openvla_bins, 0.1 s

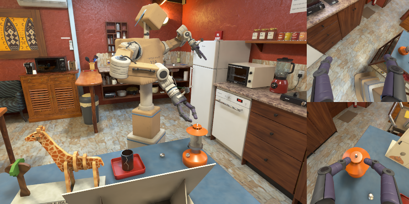R 193 82 919, 55 80 -24, -67 25 -70, 31, tips 0 -25 145, 0 22 145. L 409 -364 1529, 50 84 -21, -51 10 -85, 126, tips 0 75 146, 0 -74 147. Base. Camera 614, 0 -95 -32

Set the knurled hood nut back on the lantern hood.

115 129 124 139 135 138 92 128 128 128 128 128 128 128 128 128 128 128 128 255 128 128 128 128 128 128 128 128 128
